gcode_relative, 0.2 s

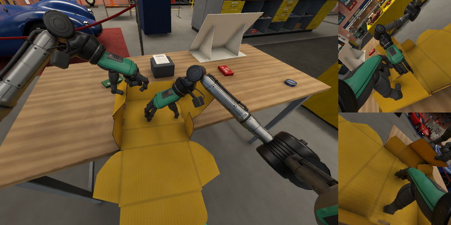R 502 -46 795, 2 3 -100, 0 100 3, 96, tips 15 -10 122, 21 106 124, 4 107 125, -13 107 121, -28 104 102. L 526 56 916, 0 -8 -100, -3 100 -8, 34, tips 17 -13 109, 15 -81 111, 6 -43 75, -10 -40 66, -21 -39 59. Base. Head -9 35. Camera 188 -12 1192, 64 -12 -76, -15 -99 4

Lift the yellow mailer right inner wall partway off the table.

T1 G91 G1 X0.0 Y0.0 Z0.0 A0.0 B0.0 C0.0 S86.5
T2 G91 G1 X0.0 Y0.0 Z0.0 A0.0 B0.0 C0.0 S34.3
